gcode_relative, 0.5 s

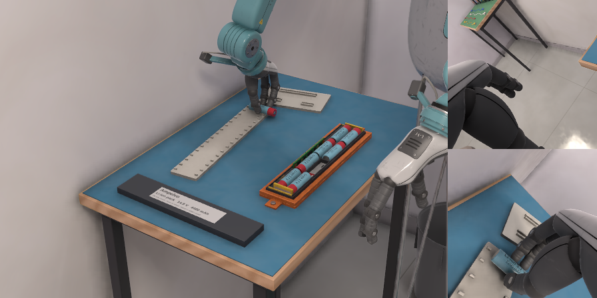R 68 -591 26, -3 -1 -100, -94 -34 3, 16, tips 15 30 124, 21 62 125, 4 61 126. L 282 -25 134, 0 0 -100, -100 0 0, 96, tips 15 12 123, 21 -106 124, 4 -106 125. Base. Camera 957 497 736, -50 -70 -51, -80 60 -3

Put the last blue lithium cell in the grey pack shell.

T1 G91 G1 X0.0 Y0.0 Z0.0 A0.0 B0.0 C0.0 S0.0
T1 M100 (thumb) 1.3 8.7 -1.9
T1 M100 (index) -0.8 -3.9 -1.4
T1 M100 (middle) 0.0 -2.4 -1.4
